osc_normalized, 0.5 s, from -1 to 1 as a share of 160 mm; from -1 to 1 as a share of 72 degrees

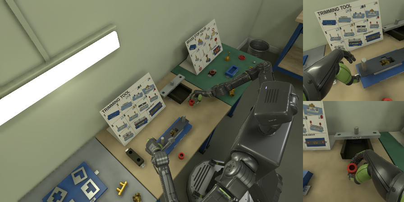R 454 -223 27, 25 59 -77, 92 -38 0, 29, tips 15 25 124, 24 68 125, 6 69 125, -10 40 63, -21 39 57. L 448 226 115, -3 -44 -90, -99 13 -3, 51, tips 15 -14 124, 23 -80 125, 6 -80 125, -10 -40 66, -21 -39 60. Base. Camera 167 585 1143, 39 -47 -79, -81 -58 -6

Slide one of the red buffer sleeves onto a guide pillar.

[-0.054, 0.308, 0.545, 0.000, 0.001, 0.145, 0.71, 0.000, 0.000, 0.000, 0.000, 0.000, 0.000, 0.000, 0.000, 0.000, 0.001, 0.000, -0.017, -0.003, 0.002, -0.014, 0.000, 0.000, 0.000, 0.000, 0.000, 0.000, -0.07, 0.000, 0.000, 0.000, 0.000, 0.000, 0.000, 0.000, 0.000, 0.000, 0.000, 0.000, 0.000, 0.000, 0.000, 0.000, 0.000, 0.000, 0.000]
